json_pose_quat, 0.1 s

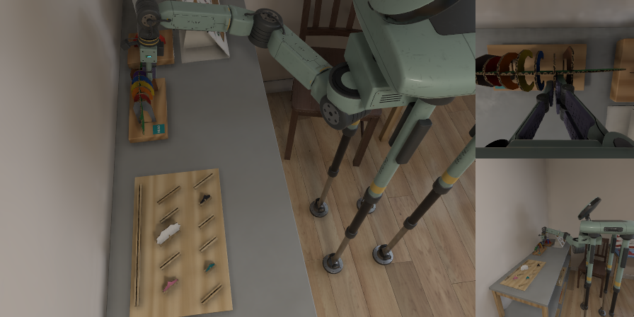R 808 -297 129, 20 1 -98, 0 -100 -1, 2. Base. Camera 596 688 1065, -4 -55 -84, -99 11 -2
{"arm": {"position": [0.808, -0.297, 0.129], "rotation": [0.003, -0.995, -0.002, -0.098], "gripper": 0.002}, "base": [0.000, 0.000, 0.000]}

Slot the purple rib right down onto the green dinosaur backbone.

{"arm": {"position": [0.808, -0.297, 0.124], "gripper": 0.000}}
